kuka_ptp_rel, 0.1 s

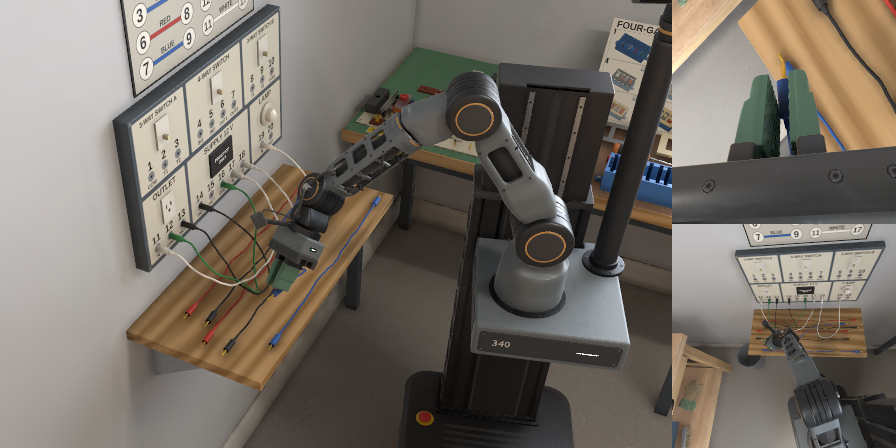R joints 85 26 109 -114 -38 -89, 209 -494 127, 59 -33 -74, -67 -71 -21, 11. Torso joints 466. Base. Camera 1388 -236 1213, -78 -10 -62, -15 99 3

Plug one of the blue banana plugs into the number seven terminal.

PTP_REL {A1 1.74, A2 -3.20, A3 2.52, A4 -2.09, A5 1.06, A6 3.73}
GRIP(0.0)
